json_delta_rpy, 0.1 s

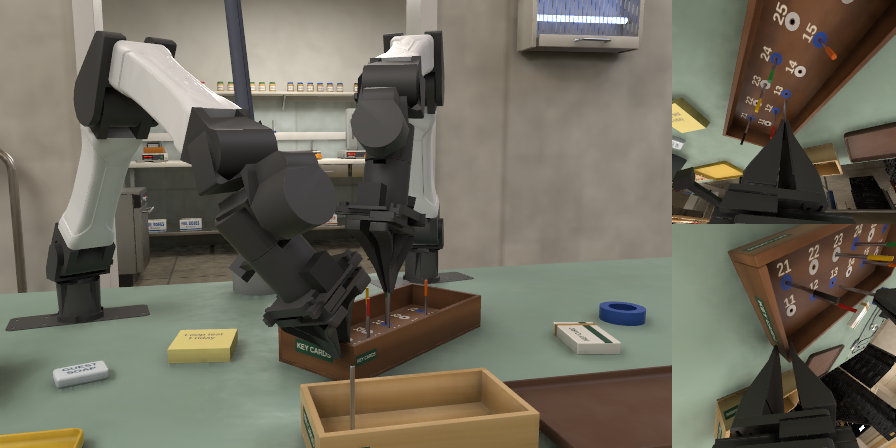R 447 -32 43, 7 63 -77, -36 74 57, 15. L 373 71 85, 17 -20 -97, 75 66 0, 3. Camera 1027 -263 262, -92 37 -14, 37 93 -1

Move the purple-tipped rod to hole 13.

{"left": {"position": {"x": -0.2, "y": 0.1, "z": -1.5}, "grip": 0.00}}
